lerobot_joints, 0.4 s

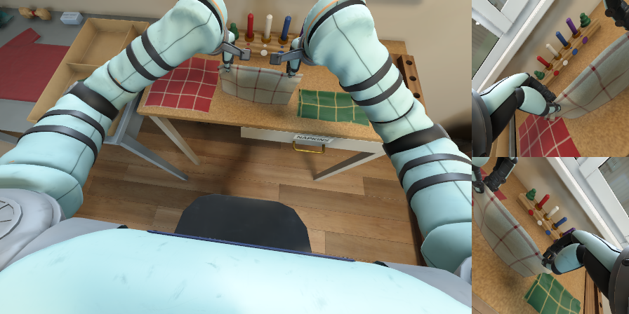R joints 62 31 -34 115 81 -136 107, 531 -83 907, 0 0 -100, 100 5 0, 0, tips 13 36 102, 18 47 104, 3 48 104. L joints 66 38 -40 112 76 -120 98, 551 87 897, 1 0 -100, -100 9 -1, 0, tips 12 -31 105, 17 -42 105, 3 -42 106. Torso joints 173. Base. Head 7 59. Camera 167 9 1259, 31 6 -95, 12 -99 -3
{"right_j1.pos": 62.4, "right_j2.pos": 31.5, "right_j3.pos": -33.7, "right_j4.pos": 115.3, "right_j5.pos": 80.9, "right_j6.pos": -136.2, "right_j7.pos": 106.8, "right_grip.pos": 0, "right_thumb_x.pos": 13.1, "right_thumb_y.pos": 35.7, "right_thumb_z.pos": 102.3, "right_index_x.pos": 17.6, "right_index_y.pos": 46.8, "right_index_z.pos": 104.0, "right_middle_x.pos": 3.5, "right_middle_y.pos": 47.9, "right_middle_z.pos": 104.0, "left_j1.pos": 65.7, "left_j2.pos": 38.0, "left_j3.pos": -39.7, "left_j4.pos": 111.7, "left_j5.pos": 76.2, "left_j6.pos": -119.7, "left_j7.pos": 98.4, "left_grip.pos": 0, "left_thumb_x.pos": 12.3, "left_thumb_y.pos": -30.8, "left_thumb_z.pos": 105.2, "left_index_x.pos": 17.4, "left_index_y.pos": -42.0, "left_index_z.pos": 105.2, "left_middle_x.pos": 3.0, "left_middle_y.pos": -41.9, "left_middle_z.pos": 106.2, "t1.pos": 172.6, "forward.pos": 0.0, "left.pos": 0.0, "turn_left.pos": 0.0, "pan.pos": 7.3, "tilt.pos": 59.2}

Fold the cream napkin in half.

{"right_j1.pos": 62.6, "right_j2.pos": 33.2, "right_j3.pos": -35.4, "right_j4.pos": 120.2, "right_j5.pos": 86.4, "right_j6.pos": -140.9, "right_j7.pos": 114.4, "right_grip.pos": 0, "right_thumb_x.pos": 14.0, "right_thumb_y.pos": 38.5, "right_thumb_z.pos": 101.3, "right_index_x.pos": 17.3, "right_index_y.pos": 43.9, "right_index_z.pos": 102.9, "right_middle_x.pos": 3.5, "right_middle_y.pos": 47.9, "right_middle_z.pos": 104.0, "left_j1.pos": 66.5, "left_j2.pos": 40.2, "left_j3.pos": -40.7, "left_j4.pos": 118.7, "left_j5.pos": 82.5, "left_j6.pos": -126.1, "left_j7.pos": 107.1, "left_grip.pos": 0, "left_thumb_x.pos": 13.7, "left_thumb_y.pos": -44.6, "left_thumb_z.pos": 100.6, "left_index_x.pos": 16.7, "left_index_y.pos": -33.6, "left_index_z.pos": 101.6, "left_middle_x.pos": 3.8, "left_middle_y.pos": -35.6, "left_middle_z.pos": 103.0, "t1.pos": 172.6, "forward.pos": 0.0, "left.pos": 0.1, "turn_left.pos": 0.0, "pan.pos": 7.3, "tilt.pos": 59.2}
